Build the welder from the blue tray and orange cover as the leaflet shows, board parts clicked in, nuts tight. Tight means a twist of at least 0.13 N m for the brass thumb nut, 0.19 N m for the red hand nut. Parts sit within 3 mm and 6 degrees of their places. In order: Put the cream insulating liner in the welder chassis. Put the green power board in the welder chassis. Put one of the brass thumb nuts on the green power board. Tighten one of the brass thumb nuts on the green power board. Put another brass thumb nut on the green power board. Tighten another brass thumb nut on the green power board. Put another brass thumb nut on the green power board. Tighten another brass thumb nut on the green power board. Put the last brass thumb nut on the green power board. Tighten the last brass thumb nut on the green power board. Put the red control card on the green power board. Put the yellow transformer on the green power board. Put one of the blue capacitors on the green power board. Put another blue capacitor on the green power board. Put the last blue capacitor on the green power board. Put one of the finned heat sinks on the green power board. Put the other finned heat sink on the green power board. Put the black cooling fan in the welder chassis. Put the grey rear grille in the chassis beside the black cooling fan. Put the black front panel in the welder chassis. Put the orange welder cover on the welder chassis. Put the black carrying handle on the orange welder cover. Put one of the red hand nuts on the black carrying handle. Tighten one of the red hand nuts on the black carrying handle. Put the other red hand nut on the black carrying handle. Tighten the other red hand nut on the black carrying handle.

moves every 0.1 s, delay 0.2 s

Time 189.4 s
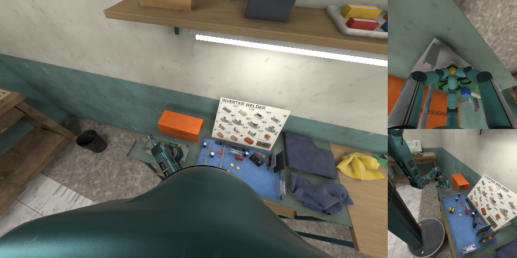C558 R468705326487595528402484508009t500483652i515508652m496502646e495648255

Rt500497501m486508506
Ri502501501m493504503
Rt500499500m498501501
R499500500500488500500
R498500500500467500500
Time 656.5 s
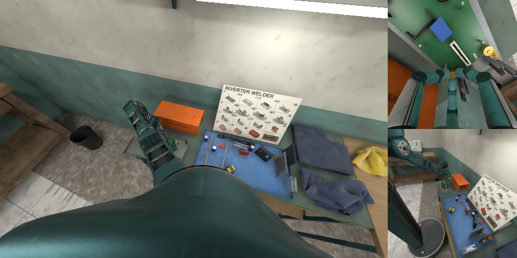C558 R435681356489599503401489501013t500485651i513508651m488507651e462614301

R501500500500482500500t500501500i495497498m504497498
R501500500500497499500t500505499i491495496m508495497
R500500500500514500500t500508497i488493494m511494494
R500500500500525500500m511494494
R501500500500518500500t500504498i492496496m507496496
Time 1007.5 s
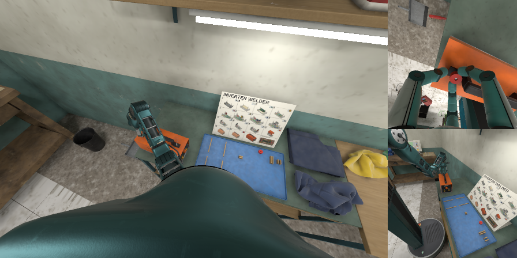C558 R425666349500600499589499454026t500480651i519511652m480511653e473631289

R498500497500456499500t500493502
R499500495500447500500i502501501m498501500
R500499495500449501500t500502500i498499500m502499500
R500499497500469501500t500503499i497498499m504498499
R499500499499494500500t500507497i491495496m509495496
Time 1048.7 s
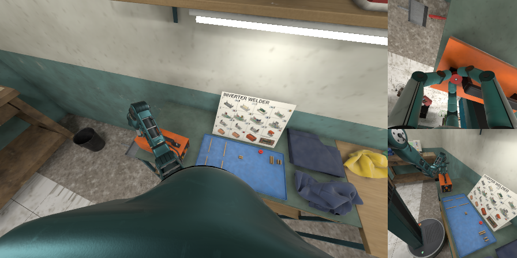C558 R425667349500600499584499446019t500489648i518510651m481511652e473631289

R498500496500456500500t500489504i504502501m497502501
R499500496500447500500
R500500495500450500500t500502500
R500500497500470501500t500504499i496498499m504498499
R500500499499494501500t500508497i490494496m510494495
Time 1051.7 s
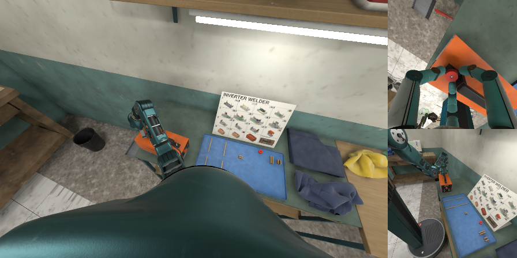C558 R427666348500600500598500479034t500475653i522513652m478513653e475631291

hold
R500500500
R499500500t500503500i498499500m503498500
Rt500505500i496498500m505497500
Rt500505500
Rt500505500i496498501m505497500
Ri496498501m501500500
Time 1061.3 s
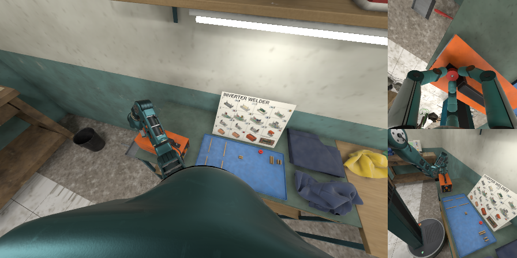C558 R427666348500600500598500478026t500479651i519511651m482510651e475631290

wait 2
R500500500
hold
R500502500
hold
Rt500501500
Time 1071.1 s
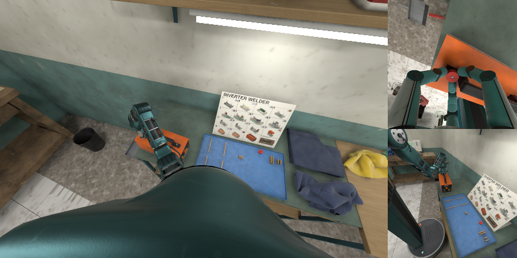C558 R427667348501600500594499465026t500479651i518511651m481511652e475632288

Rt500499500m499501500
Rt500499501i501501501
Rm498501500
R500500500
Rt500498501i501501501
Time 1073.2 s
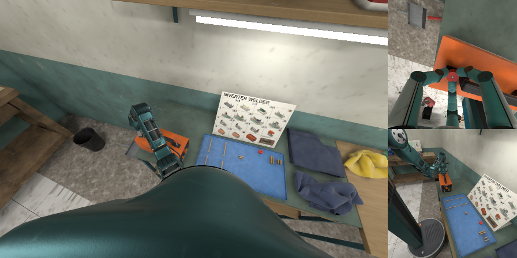C558 R427667348500600500586500449019t500483651i516509651m485509651e475633287

hold
hold
R501498500
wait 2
Rt500515492i481489488m518490489
Rt500499500i499500500m501500500
Ri501500500m499500500
Rt500499500i501501500m499501500
Rt500499499i501501499m499500499
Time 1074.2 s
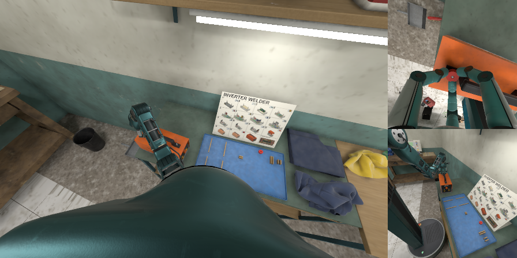C558 R427667348500600500586500449020t500482651i516509651m484509651e475633287

Rt500498499i502501499m499501499
Ri502501500
Rt500499500
Ri502501500
hold
hold
Ri500500501
Ri499500500
R500501499
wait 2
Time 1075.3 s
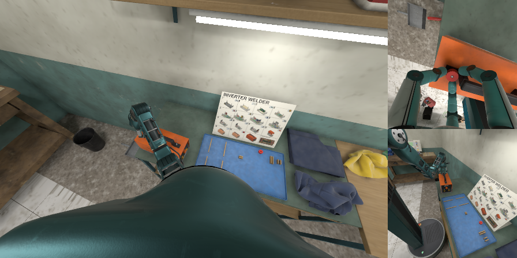C558 R427666348500600500586500448028t500478651i520512652m481511651e475633287

hold
R500500500500482500500
R500500500500467500500
R500500501500476500500t500499500
R500500501500491500500t500498501i501500501m499501501
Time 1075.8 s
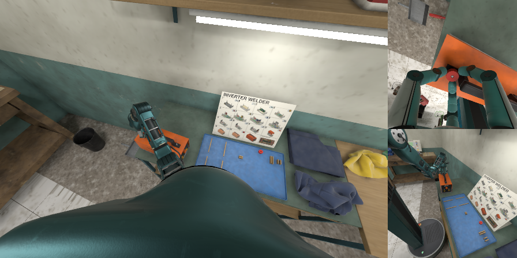C558 R427666348500600500594500465028t500478651i520512651m481511651e475632288

Rm498501501
Rt500498501
Rm498501501
Ri501500500
hold
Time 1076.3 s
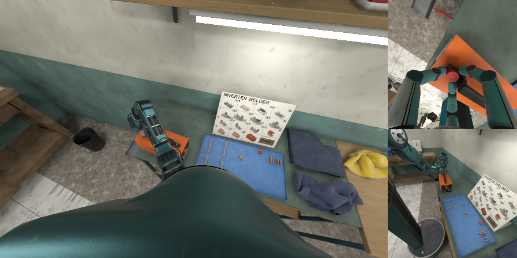C558 R427667348500600500598500479031t500476652i521512652m480512651e475631290

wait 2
R500499499
Rt500505500i496498500m504498500
hold
Rt500505500
Rt500501500i499500500m501500500
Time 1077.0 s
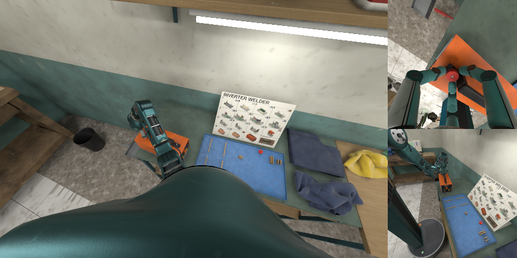C558 R427666348500600500598500479032t500476652i521512652m479512652e475631290

Rt500509496i489494495m511494495
Rt500518491i478487487m521488487
Rt500519490i477487486m522487486
Rt500517491i479488487m520489488
R500500500500505500500t500516492i480488488m518489489
R500499500500514500500
R501499500500520500500t500517491i479488487m520488488
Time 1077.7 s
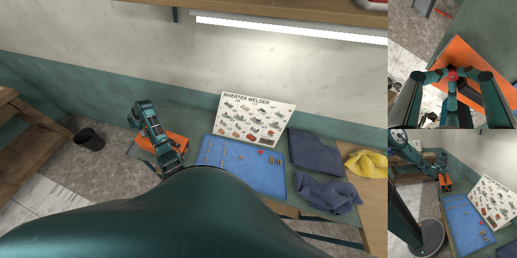C558 R427667348500600500598500479020t500482652i516509651m485509651e475631290

R500500499500522500500t500519489i476486484m523487485
R500499499500517500500t500510495i487493493m512493493
R501499499500508500500t500499500i499500500m501500500
Ri501500500m499500500
Rt500498500i501501500m499501500
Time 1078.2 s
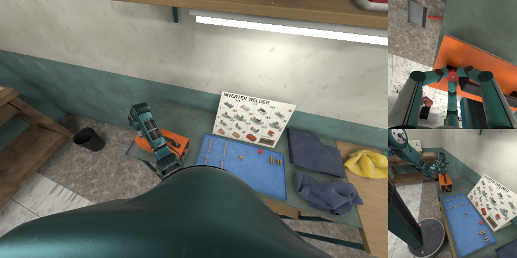C558 R427667348500600500588500452020t500482651i516509651m485509651e475633287

Rt500498500i502501500m499501500
hold
Ri502501500
hold
R500500500500491500500i502501500
R501500500500473500500
R501499500500470501500t500503501i502501501m502499501
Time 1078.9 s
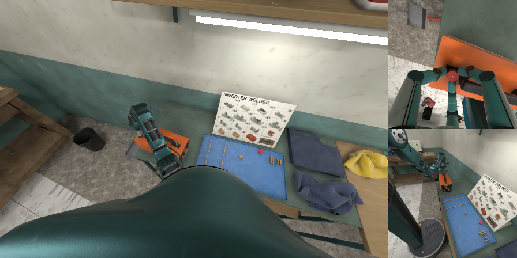C558 R427666348500600500586500448026t500478652i518511652m482510652e475633287

R500499501500485501500t500507497i491495496m509495496
Rt500519491i476486487m523487486
R500500500500500500500t500527483i466480475m533481474
R500499500500505500500t500523486i471484480m529483478
R500499500500514500500t500520489i475485483m525485482
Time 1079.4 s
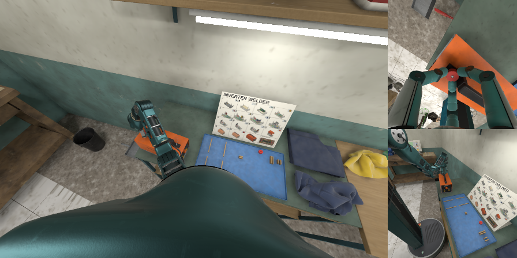C558 R427667348500600500598500479021t500481651i517510651m485509651e475631290

R500499500500520500500
R500499500500521500500t500523487i472483480m528483479
R500499500500517500500t500512494i484491491m515491491
Rt500500499i499500500m501500500
R500499500501503500500t500499500i501500500m499500500
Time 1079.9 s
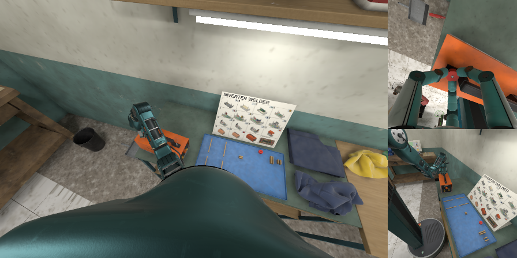C558 R427667348500600500589500455019t500482651i516509650m486508651e475632288

Rt500499500i501501500m499501500
Rt500499500
hold
R501500499499490500500
R501500499499472500500m501499499
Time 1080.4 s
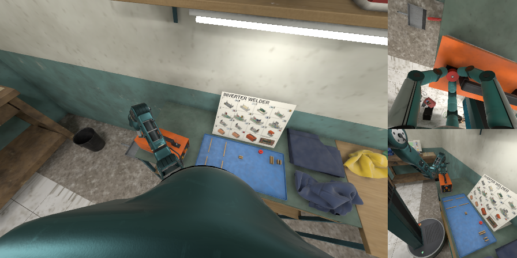C558 R427666348500600500585500448024t500479651i518510651m483510652e475633287

R501500500500471500500t500502501i503502501m498501501
R500499501500485500500t500498501i501501501m499501501
R500500500500496500500t500510496i487492494m513492494
R500500500t500518490i475486485m525486484
Rt500521489i473485483m527484482
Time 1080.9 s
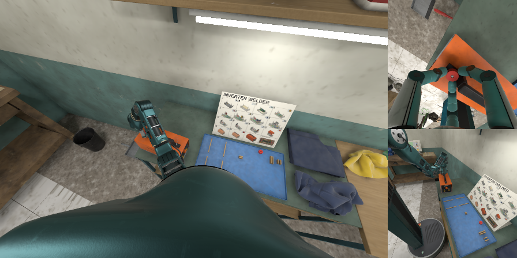C558 R427666348500600500597500478026t500479652i520511651m483510651e475631290

Rt500521489i474485483m526485482
R500499500500505500500i474485482m527485481
R500499500500514500500t500521488i473485482m527484480
R500499500500520500500t500521488i473484481m528484479
R500499500500522500500t500524485i469482477m531482475
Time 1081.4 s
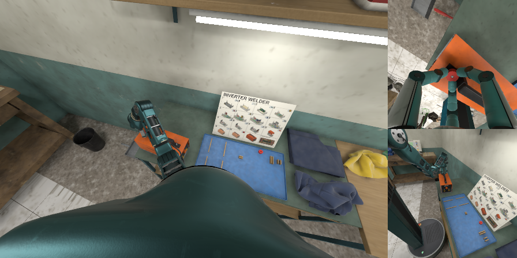C558 R427667348500600500597500476019t500482651i516509650m485509651e475631290

R500499501501517500500t500513494i483490491m517490490
R500499501501508500500t500501500i499500500m499500501
R500499501500503500500t500499500i501500500m499501500
Rt500499500m499501500
Ri500500499
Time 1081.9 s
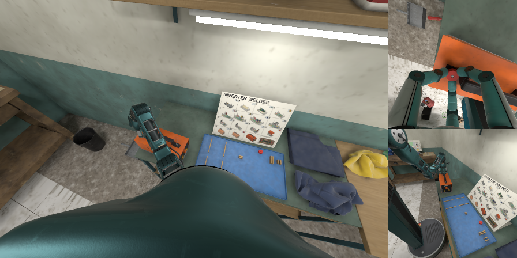C558 R427666348500600500586500449020t500481651i517510651m485509651e475633287

hold
R500500499500490500500
R501500499500473500500t500500499m502499499
R501500500500471500500
R500500501500484501500m501500499
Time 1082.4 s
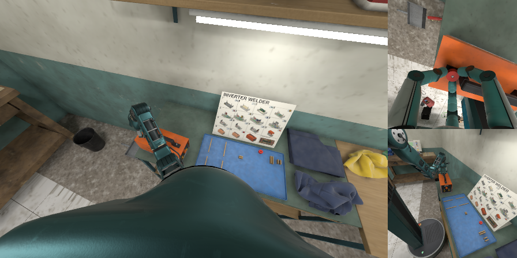C558 R427666348500600500588500453024t500480651i518511651m483510651e475632288

hold
hold
hold
hold
Rt500501500
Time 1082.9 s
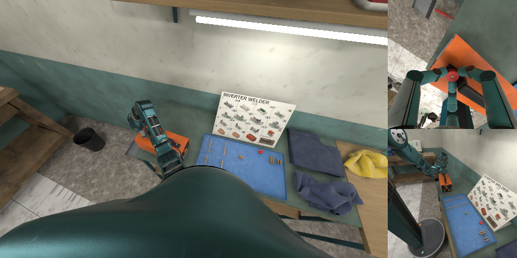C558 R427666348500600500598500479024t500479650i518511651m483510651e475631290

R500500500500499500500t500498502i503502502m497502501
Rt500500502
Rt500501502
Rt500504501m498501501
Rt500505498i493496497m506497498
Rt500517491i476486487m522487488
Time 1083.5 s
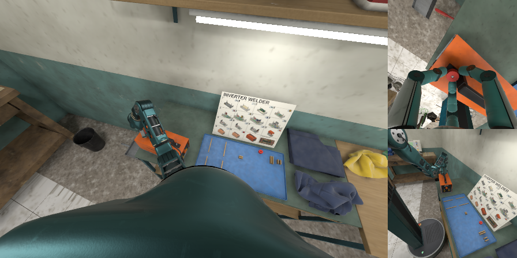C558 R427666348500600500598500480028t500479652i521512652m481511652e475631290

Rt500528482i465480474m535480474
Rt500530479i464479470m535480470
R500499499500501500500t500529480i465480471m534480471
R500499499500509500500t500529481
R501498499500517500500
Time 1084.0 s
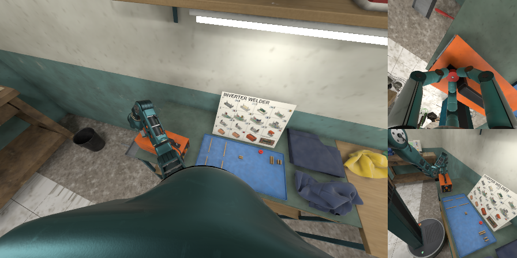C558 R427667348500600500598500480019t500483651i516509650m485509650e476631290

R501498499500521500500t500528482
R501498499500520500500
R501498499500513500500
hold
hold
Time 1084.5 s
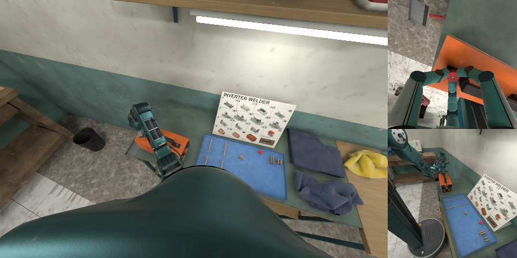C558 R427667348500600500589500454019t500484650i516509650m485509650e475632287

Rt500521487i472484480m527484480
Rt500508497i489494495m510494495
Rt500499500i500500501m500500501
Rt500499500i501500500m499500500
Rt500499499i501501499m499500499
R500500500500501500500i500500499
R500500500
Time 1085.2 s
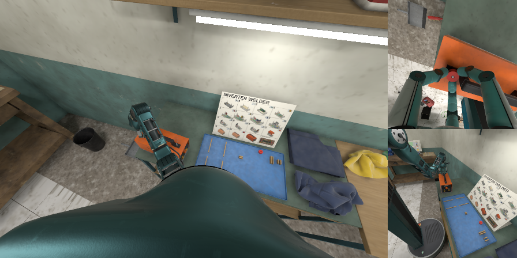C558 R427666348500600500587500450023t500481651i518510652m483510651e475633287

hold
hold
R501500499500482500500
R501500499500466500500i499499499
R500499500500475500500t500502499
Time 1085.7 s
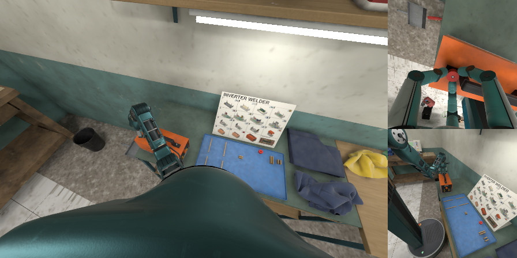C558 R427667348500600500588500453024t500480651i519511651m483510650e475633287

hold
hold
Rt500502499
Rt500503499
hold
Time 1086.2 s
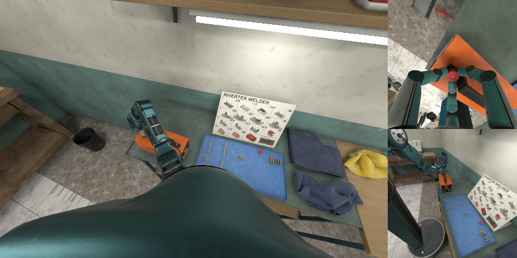C558 R427666348500600500598500480024t500480650i519511650m483510650e475631290

Ri498499500
hold
R501500500t500501500i499499500m499500501
R501500501m499500500
R501500501500501500500t500496502i502501501m498501502
Rm500500502
Ri503502501
Ri502501501m503498501
Rt500501500i500500501m501500500
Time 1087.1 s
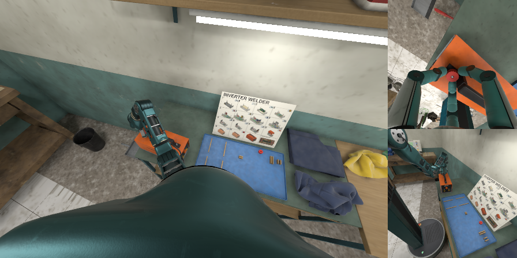C558 R427666348500600500598500479028t500478652i520511652m481511652e475631291

Rt500510496i488493495m511494494
Rt500518492i477487488m521488487
Rt500522488i473484482m527484481
R500499501500502500500t500518491i479488487m523487485
R500499501500509500500t500513494i485491491m517490490
R500499501500517500500t500514493i483490490m519489488
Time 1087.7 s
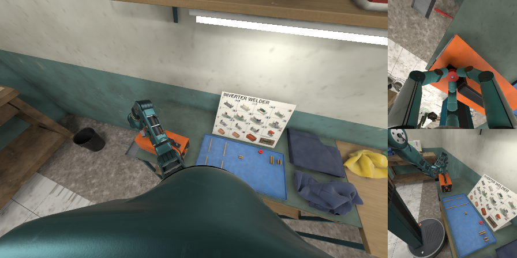C558 R427667348500600500598500479020t500482651i516509651m485509651e475631290

R500499500500521500500t500516491i481489488m521487486
R500499500501521500500t500519490i478488486m524486484
R500499500501513500500t500520489i477487485m525485482
R500499500500505500500t500519490
hold
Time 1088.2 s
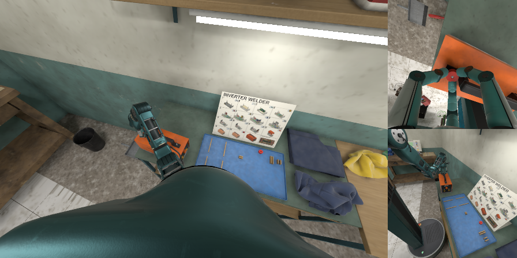C558 R427667348500600499589499455020t500482651i516509650m484509651e475633287

hold
hold
R501499500
R501498500
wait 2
Rt500509496i487493494m514492493
Rt500499500i499500500m501500500
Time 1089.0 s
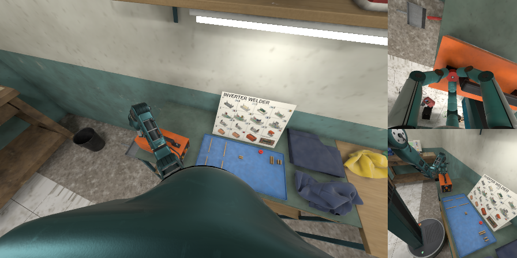C558 R427667348500600500586499449019t500483650i516509651m484509651e475633287

Ri501500500m499500500
Rt500499500i501501500m499500500
Rt500499499i502501499m499501499
Rt500498499
hold
Rt500499500
hold
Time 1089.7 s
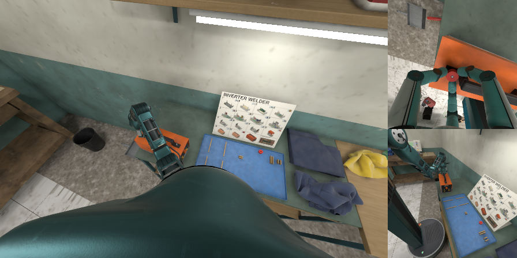C558 R427666348500600500586500448026t500479650i519511651m481511651e475633287

Rt500501500
hold
hold
hold
Ri501501501
R500501500
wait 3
R500500500500482500500
R500500500500466500500i500500499
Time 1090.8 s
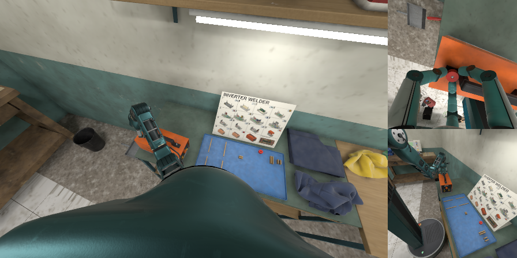C558 R427666348500600500586500448027t500479650i520511651m481511651e475633287

R500499501500476501500i499499499
R500499500500492501500
hold
hold
Rt500499501i500500501m498501501
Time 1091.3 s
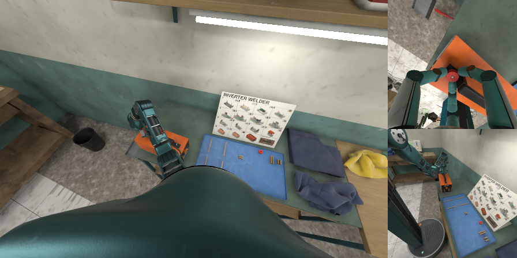C558 R427666348500600500598500479026t500479650i519511650m481511651e475631290

Rt500497502i502501502
Rt500496502m497502501
Ri502501501
Rt500496500i503502500m497502500
R500500500t500495500i505503500m496502500
hold
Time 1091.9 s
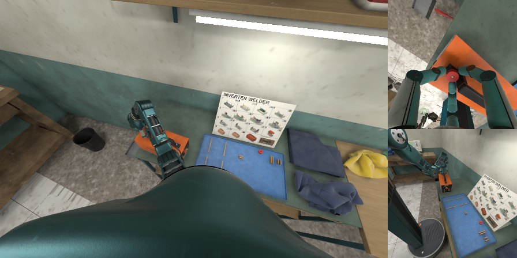C558 R427666348500600500598500479032t500476652i521512652m479512652e475631290

hold
hold
R501496500
R501491500
R500483500
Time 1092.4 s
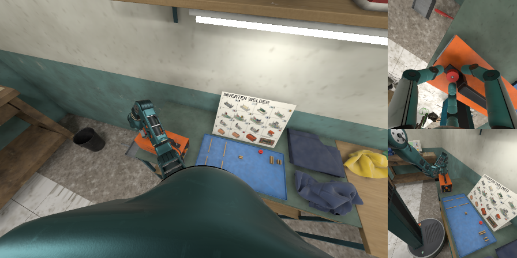C558 R427666348500600500598500478042t500471652i525515652m475514652e475631290

R500478500
R500485500
R500495500
hold
hold
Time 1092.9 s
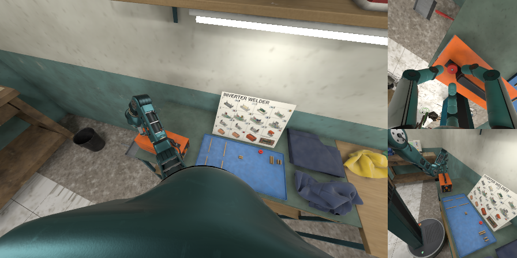C558 R427659348500600500598500478042t500471652i526515652m475514652e474629292

hold
R500495500e499494500
R500487500e499486500
R500480500e500480500
R500479499e500479500
R500483499e500482500
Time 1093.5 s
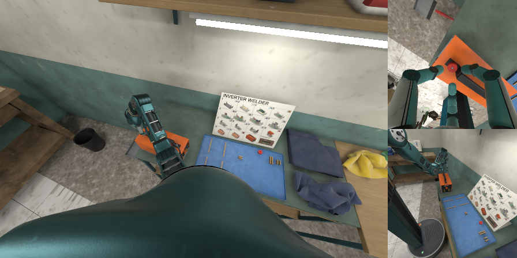C558 R427658348500600500598500478042t500471652i526515652m475514652e474629293

R500491500e500490500
hold
hold
hold
hold
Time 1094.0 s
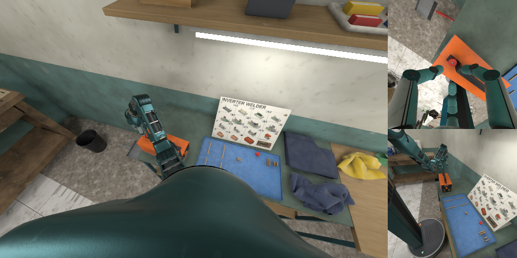C558 R427659348500600500598500478042t500471652i526515652m475514652e474629293

hold
B499500497
B498500490
B496500480
R501500500 B494500470
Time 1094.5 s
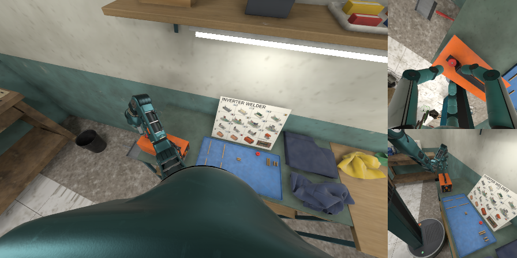C558 R427658348500600500598500478042t500471652i526515652m475514652e474629293

B492500461
R502500499 B491500453
B489501446
B488501440
B487501435
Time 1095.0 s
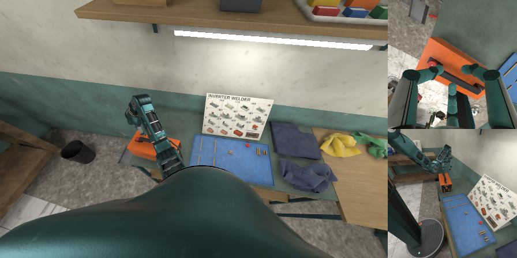C558 R427659348500600500598500478042t500471652i526515652m475514652e473629293

R500499500 B485501429
B484501425
R501500500 B484501422
B484501421
R500500500 B484501420
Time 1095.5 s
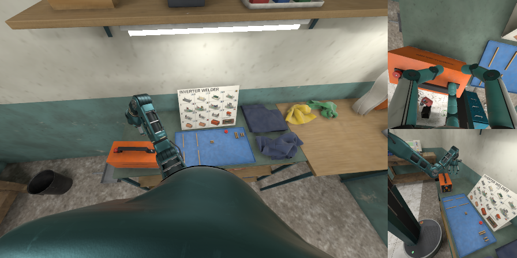C558 R427658348500600500598500478042t500471652i526515652m475514652e472629293

B484501420
B484501422
B485501425
B486501429
B486501433
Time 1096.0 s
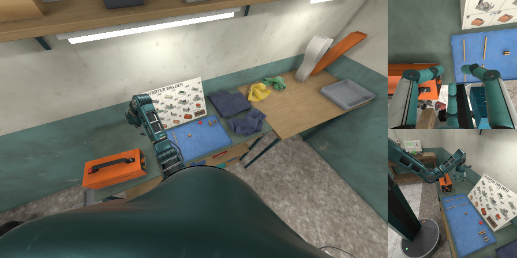C558 R427659348500600500598500478042t500471652i526515652m475514652e473629293

B487501439
B489501446
B491501455
R499500500 B492501462
B494501471
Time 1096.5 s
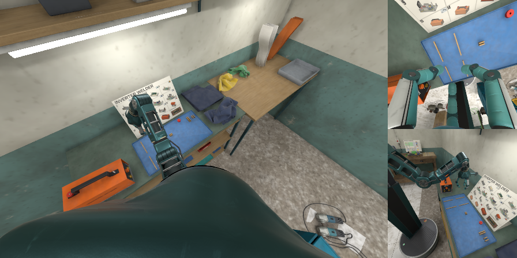C558 R427658348500600500598500478042t500471652i526515652m475514652e473629293

B496500480
R499500500 B498500489
B501500493
R499500500 B507500487
B514500472
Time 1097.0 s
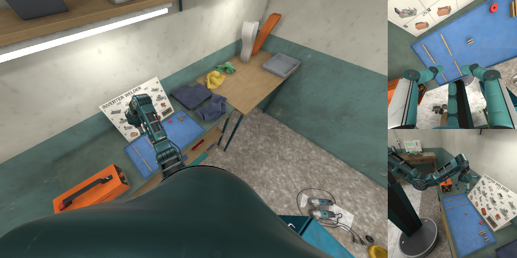C558 R427658348500600500598500478042t500471652i526515652m475514652e474629293

R502501503 B522500456
B528499443
B533498433
B535498429
R502500500 B535498430
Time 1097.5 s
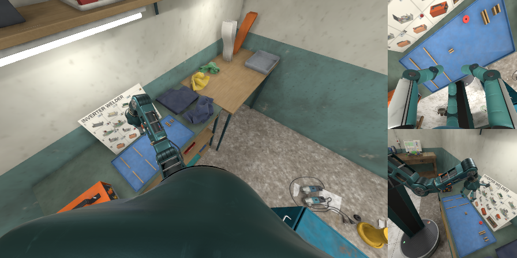C558 R427658349500600500598500478042t500471652i526515652m475514652e475629293

B534498433
B531498439
R500499499 B525499450
B518499464
R498499497 B510499480
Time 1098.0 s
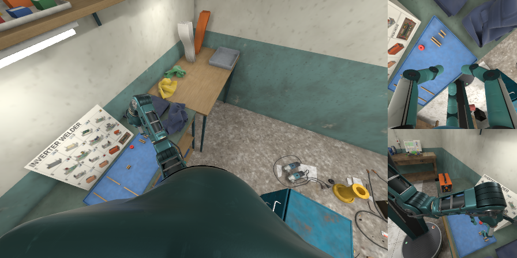C558 R427659348500600500598500478042t500471652i526515652m475514652e473629290

B504500497
B506500515
B514500531
R499501501 B523501545
R499502504 B529501557
